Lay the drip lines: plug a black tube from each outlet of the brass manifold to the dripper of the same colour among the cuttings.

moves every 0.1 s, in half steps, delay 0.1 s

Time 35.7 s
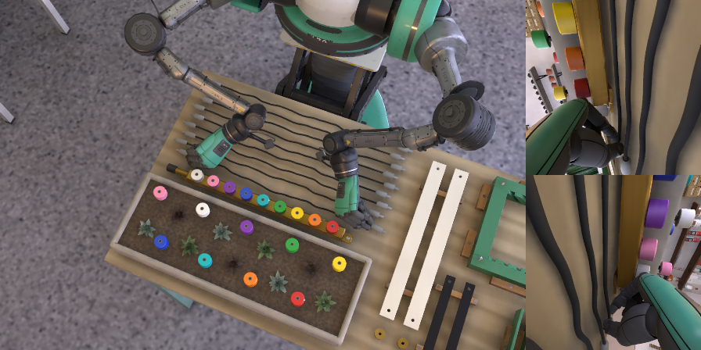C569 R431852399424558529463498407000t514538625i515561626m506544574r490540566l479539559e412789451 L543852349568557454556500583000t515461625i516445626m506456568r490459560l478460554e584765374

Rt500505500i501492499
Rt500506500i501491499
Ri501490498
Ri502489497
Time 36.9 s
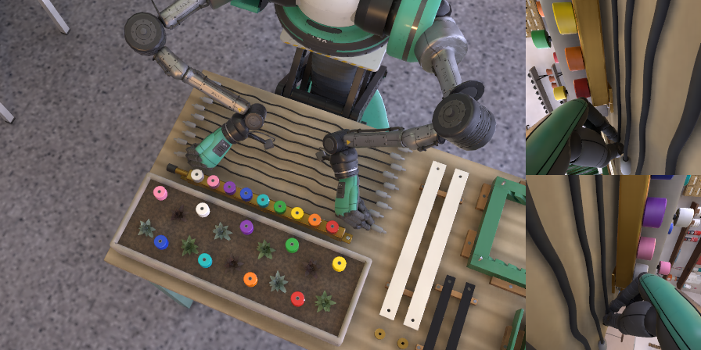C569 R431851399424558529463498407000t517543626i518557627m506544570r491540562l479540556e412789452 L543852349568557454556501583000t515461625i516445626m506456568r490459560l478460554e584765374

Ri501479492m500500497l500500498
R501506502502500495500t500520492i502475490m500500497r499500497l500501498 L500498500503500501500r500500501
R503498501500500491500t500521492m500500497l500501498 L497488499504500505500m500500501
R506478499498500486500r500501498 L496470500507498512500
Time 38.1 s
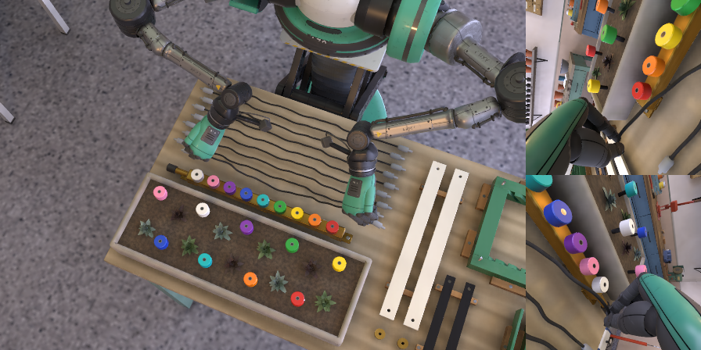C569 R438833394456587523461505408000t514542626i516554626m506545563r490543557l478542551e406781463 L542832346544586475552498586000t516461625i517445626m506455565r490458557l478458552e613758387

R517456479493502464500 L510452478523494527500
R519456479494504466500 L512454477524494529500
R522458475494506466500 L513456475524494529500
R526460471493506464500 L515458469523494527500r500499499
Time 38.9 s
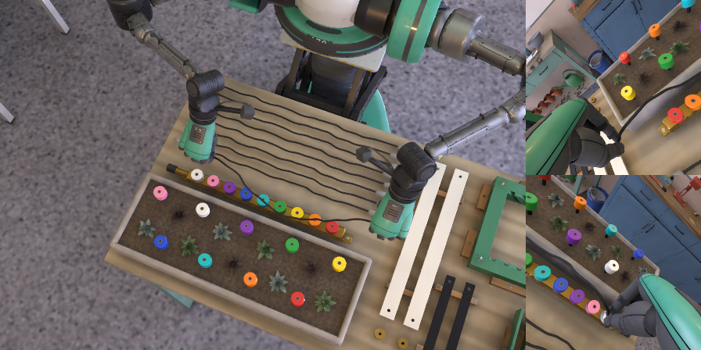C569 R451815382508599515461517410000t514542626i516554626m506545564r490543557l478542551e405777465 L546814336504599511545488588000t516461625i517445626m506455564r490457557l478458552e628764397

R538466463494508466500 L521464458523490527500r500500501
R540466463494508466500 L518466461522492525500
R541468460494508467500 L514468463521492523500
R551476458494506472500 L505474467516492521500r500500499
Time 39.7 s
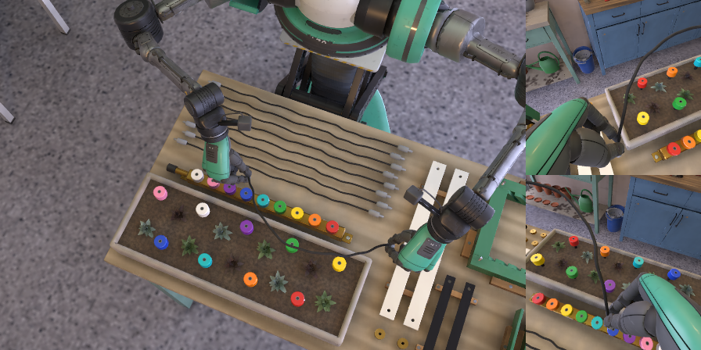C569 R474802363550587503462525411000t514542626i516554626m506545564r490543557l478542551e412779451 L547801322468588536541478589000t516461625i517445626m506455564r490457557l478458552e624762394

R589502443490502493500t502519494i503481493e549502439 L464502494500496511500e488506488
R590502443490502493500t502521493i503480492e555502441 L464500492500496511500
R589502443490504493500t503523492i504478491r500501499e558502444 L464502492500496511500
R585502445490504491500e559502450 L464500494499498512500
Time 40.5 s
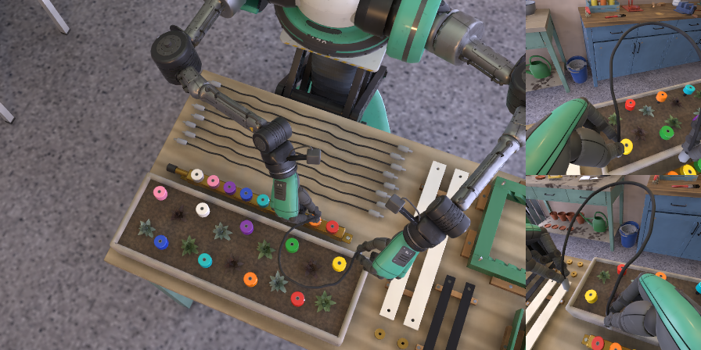C569 R511804339559580490461517410000t514542626i516554626m507545563r490543556l478542551e435780428 L532803319453582534541486590000t516461625i517445626m506455564r490457557l478458552e620763389

R514542496481500506500t502521492i504478491 L495540502483500510500e519512513
R503538501485500505500t502516494i503484494 L500536504485500506500
R501524502488500503500t501512496i502487496 L501524502491500504500
R499512503 L501514502
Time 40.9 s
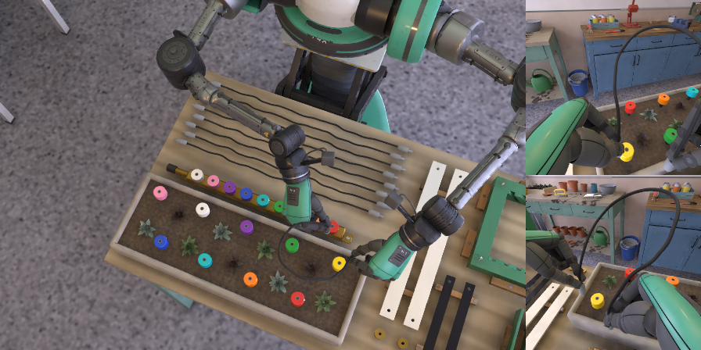C569 R515812336556580479460504408000t515542626i517554626m506545563r490543556l478542551e436784428 L530810318447581524541500591000t516461625i517445626m506455564r490457557l478458552e623766391

Rr500499500
R500500500
R500500500m500500501
hold
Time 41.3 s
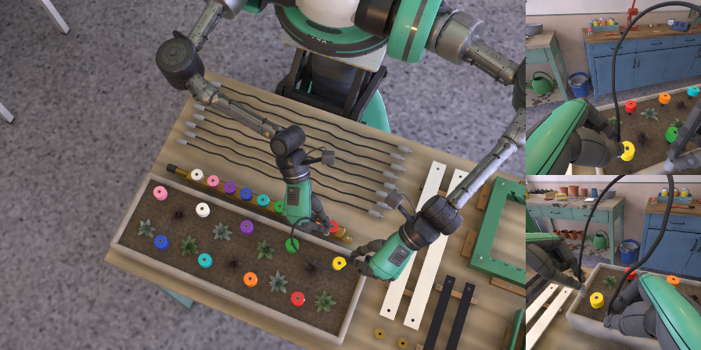C569 R515813337555580477460501408000t514542626i516554626m507545563r490543556l478542551e436785428 L530812319446581523541501591000t516461625i517445626m506455564r490457557l478458551e624767392

hold
R510518517 L493488494
R520536535497500499500 L482474488
R521542539 L467458480499500498500
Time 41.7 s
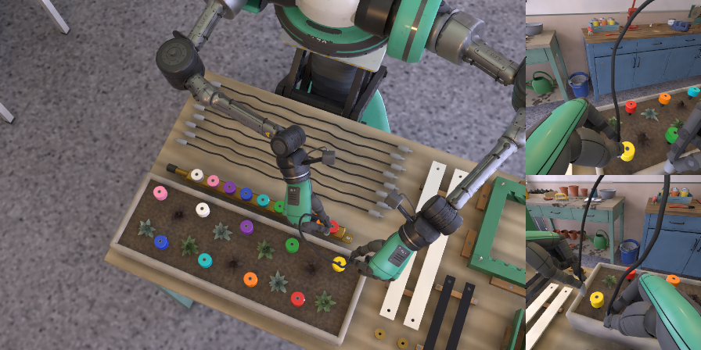C569 R516815338555580477460501408000t514542626i516554626m506545564r490543556l478542551e435786428 L529812318446581523541501591000t516461625i517445626m506455564r490457557l478458552e623767391

R516540532497500497500e492520508 L452450471498500496500
R512534523 L437462460
R506528515499500498500 L427486454
R501520506499500498500 L423506449t501487496i502513496
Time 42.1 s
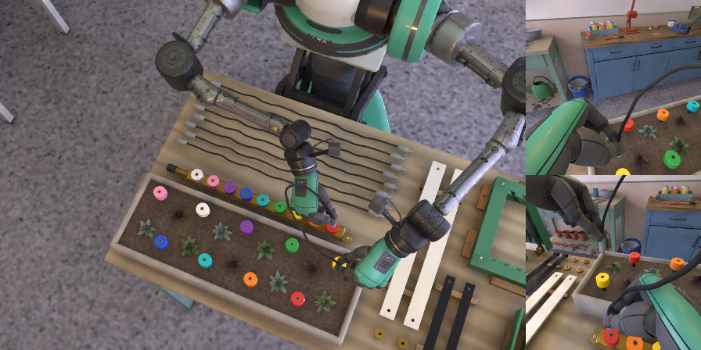C569 R520824345556579475460500408000t514542626i516554626m506545564r490543556l478542551e434791430 L520803312448582523541501591000t516461625i517445626m506455564r490457557l478458551e613761385

R496514502 L423518449t500486495i502515495m500500499
R496510500 L432530456t500484495i502517494
R496510502 L447538464497498499500t501482494i503518493
R498512501 L469534479t502480493i504520493l500500499
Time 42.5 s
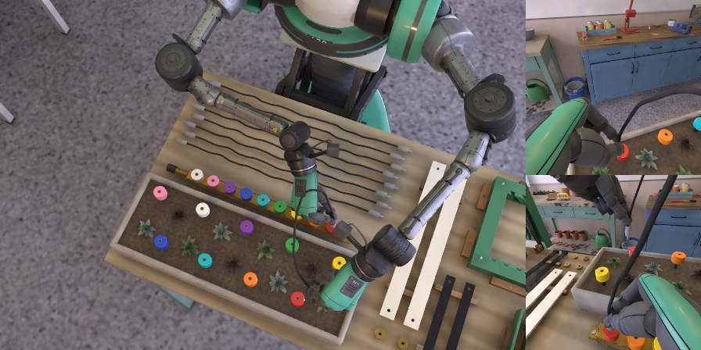C569 R519827345557578475460500408000t514542626i516554626m506545564r490543556l478542551e433793431 L503806301448582523541500591000t515461625i516446626m506455563r490457557l478458551e594763377

R500516500 L487526490t501479492i503522491
R500526500t502515495i503486495 L498514496t500482493i501520492
R500536500t502517494i503484494m500500499 Lt501487496i503514495r500499499
R498530501t501514495i502486495 Lt500489497i501513496
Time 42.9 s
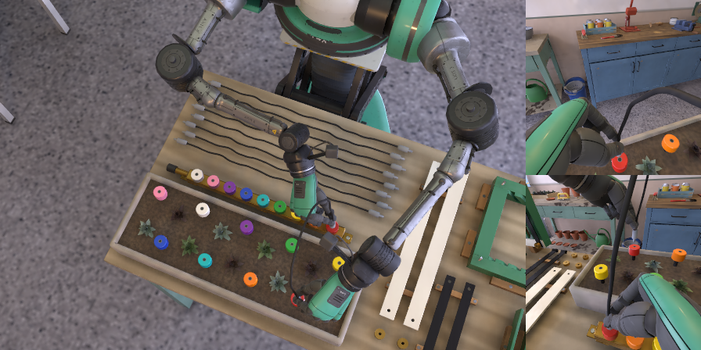C569 R519830345557578474460499408000t515542626i517554626m506545564r490543556l478542551e433795431 L499812298448583522541501591000t516461625i517445627m506455563r490457556l478458551e588766375

Rt500512496i500488496m500500501r500500502l501499502 Li500513496l501500501
R499518498m500499503r500499503 Lr500501500
Rm500499504r500499503l501499503 Lt501489496
Rm500499503r500499502
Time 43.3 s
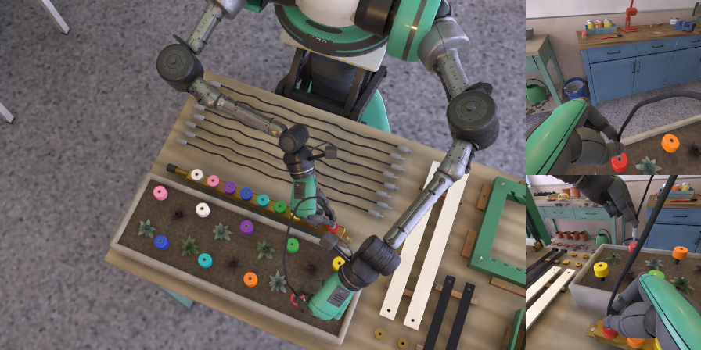C569 R519831345557578474460499408000t515541626i517553626m506545565r490542558l479541552e433796432 L499812299448583522541501591000t515461626i516445626m506455563r490457556l478458551e589766375

Rm500500502 Lm500500501r499500500
Rr500500501l500500501 L500500496
Rm500500501
L498502496
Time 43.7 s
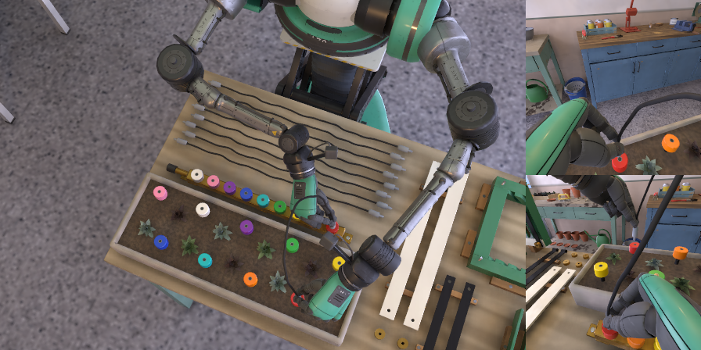C569 R519831345557578474460499408000t515541626i517553626m506544568r490541560l479540554e433796432 L499812298448583522541502591000t515462625i516446626m506455564r490457556l478458551e589766375

hold
hold
L499500498
hold
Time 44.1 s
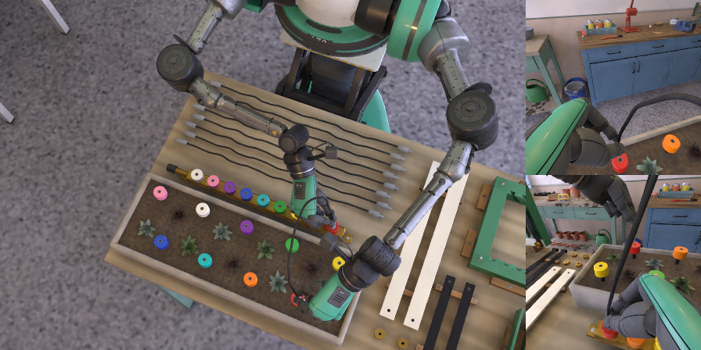C569 R519831345557578474460499408000t515541626i517553626m506544568r490541561l479540555e433796432 L499812298448583522541502591000t515462625i516446626m506455564r489457556l478458551e588766375

L499502503503500501500
L500506509503502503500
L502508510503502503500
L503508507504500505500
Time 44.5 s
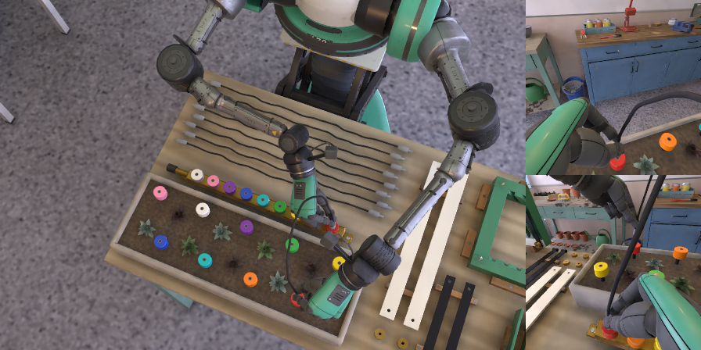C569 R519831345557578474460499408000t515541626i517553626m506544568r490541561l479540555e433796432 L499812300447582523541501591000t515462625i516446626m506455564r489457556l478458551e589766375

L500508500
L497512493
L496512486
L495512485
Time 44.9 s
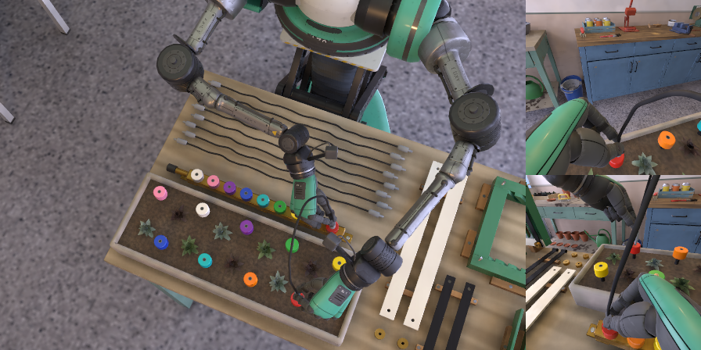C569 R519831345557578474460499408000t515541626i516553626m506544568r490541561l479540555e433796432 L499814300446580524541500591000t515462625i516446626m506455564r489457556l478458551e590767375

L497512488
L501516497
L504524505496500502500r500500501e512500501
L507536506491500504500m500500501e519500503
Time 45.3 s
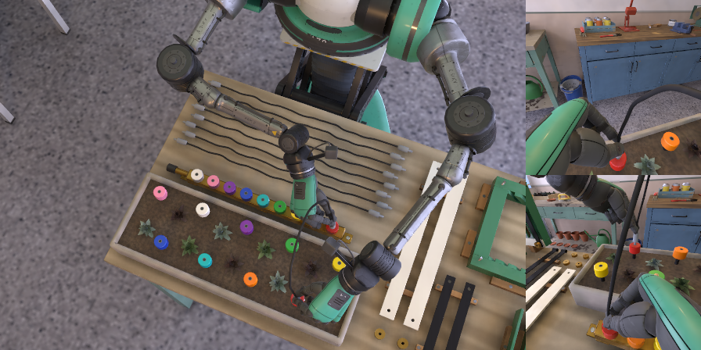C569 R519831345557578474460499408000t515541626i516553626m506544568r490541561l479540555e433796432 L498816299445580524541501591000t515462625i516446626m506455564r489457556l478458551e588769374

L506538504493500503500m500500502r500500502l500501501
L503532503497500499500r500501502l500501502
Lm500501502
Lm500501502r500501502l501500502
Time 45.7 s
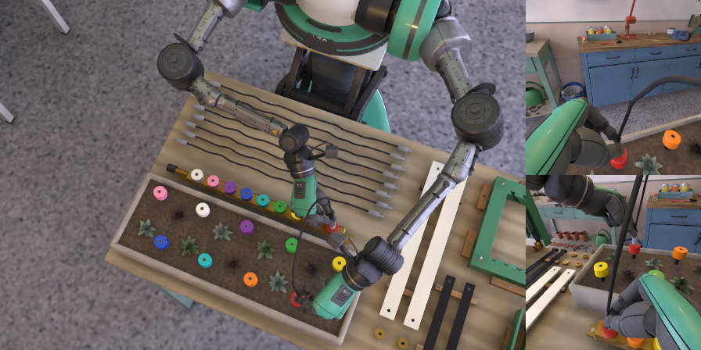C569 R519831345557578474460498408000t515541626i516553626m506544568r490541561l479540555e433796432 L499817299443580519540507591000t515462625i516446626m506455566r490458559l478459553e591769375

hold
Lm500500502
Lr500500501l500501501
R497522497 L500534500
R496524495 L500540500
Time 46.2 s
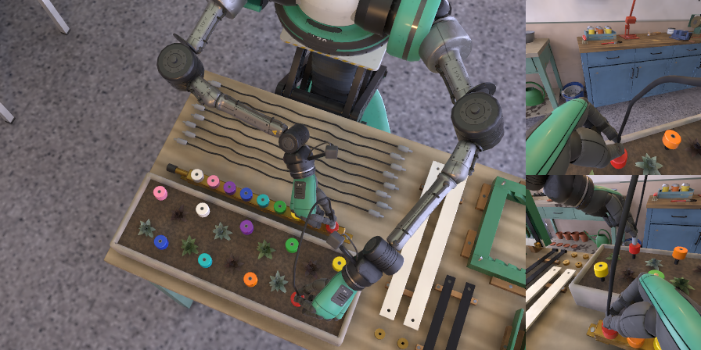C569 R519831345557578474460499408000t515541626i516553626m506544568r490541561l479540555e433796432 L499817299443580519540507591000t515462625i516447626m506456568r490459560l478460555e591769375

R496528495 L500544500
R496530495 L499548498
R496532495 L499550498
L497550499502502495500
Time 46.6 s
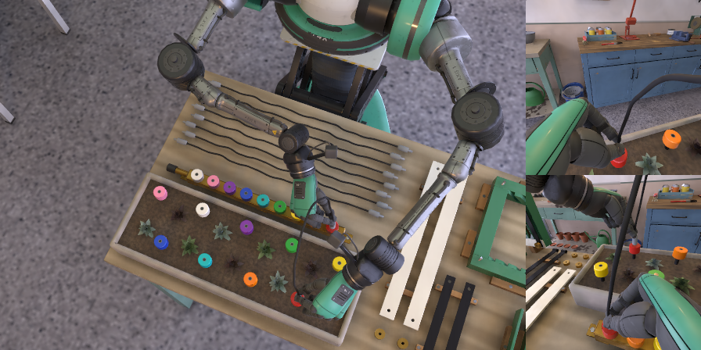C569 R519831345557577473460498408000t515541626i517553626m506544568r490541561l479540555e433797432 L500818300442579519540508591000t516463625i517447626m506456569r490459561l478460555e592769375

R496522495e501496497 L499532498e494494501
R498506495 L500510500
R498498495 L499500498
R497500497 L500500500
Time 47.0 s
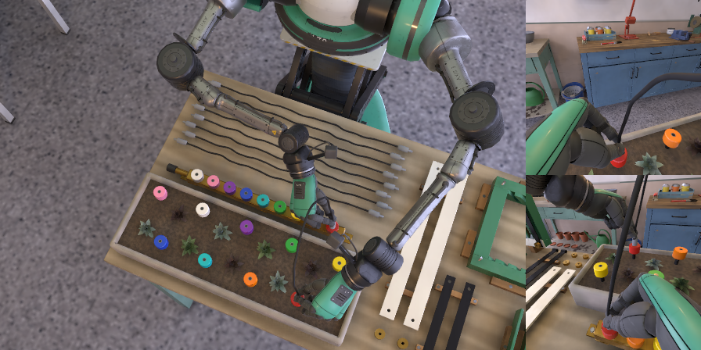C569 R519831345557578474460499408000t515541626i517553626m506544568r490541561l479540555e433795431 L499818300443580519541507591000t515463625i516447626m506456569r490459561l478460555e591767375

Rt501514496
Rt501515496i502487496
Rt502516495i503486495m500500499r500500499
R497510497t502517494i503484494l500500499 L502510499i502510497
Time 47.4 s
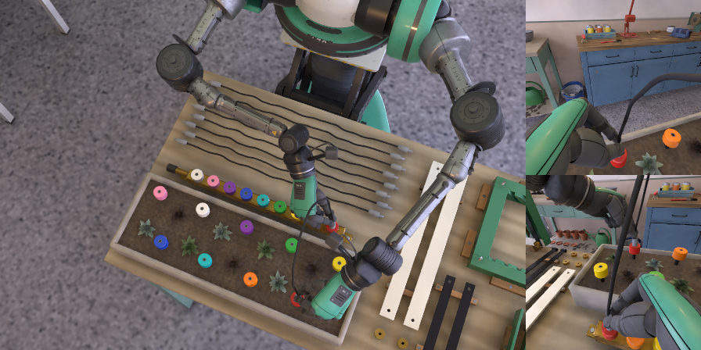C569 R519830345557578475460500408000t514541626i516553626m506544568r490541561l479540555e433795431 L499818299444580520541506591000t515463625i516447626m506456569r490459561l478460555e591766375

R497522497t501518494i502483494m500500498r500500498 L502524499
R497532497t500519493i501482493m500501498r500501498l500501498 L502534499
R497540497m500501498 L502542499
R496544495t500513496i501489496 L501548497
